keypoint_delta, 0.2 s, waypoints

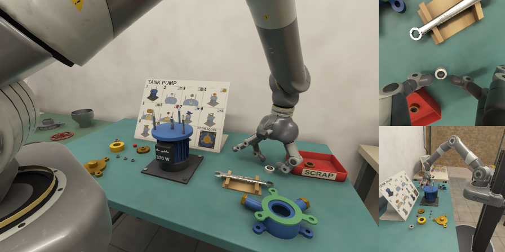R 264 344 526, -4 100 4, -61 -5 79, 35, tips 0 -30 158, 30 123 159, 0 28 160, -30 123 159. Camera 371, -1 36 93, 100 2 0

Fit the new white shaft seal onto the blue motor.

R500513500t500500499i500503497m500500500r500502499
